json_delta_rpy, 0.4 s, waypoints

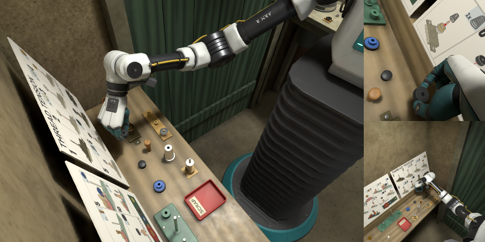R 556 -432 117, 0 0 -100, 87 49 0, 12, tips 15 28 124, 15 65 126, 7 45 63, -10 42 56, -22 42 51. Base. Camera 727 17 774, -41 -43 -80, -71 71 -1

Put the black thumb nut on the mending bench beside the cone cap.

{"arm": {"position": {"x": 11.4, "y": 13.4, "z": -44.8}, "rotation": {"roll": -0.2, "pitch": -0.1, "yaw": -20.5}, "grip": 0.00, "thumb": {"thumb_x": 1.0, "thumb_y": 9.7, "thumb_z": -2.5}, "index": {"index_x": 1.3, "index_y": -11.1, "index_z": -3.2}, "ring": {"ring_x": -0.2, "ring_y": 0.2, "ring_z": -0.1}, "little": {"little_x": 0.4, "little_y": 0.0, "little_z": -0.2}}, "base": {"forward": 0.1, "left": -0.3, "turn_left": 0.0}}
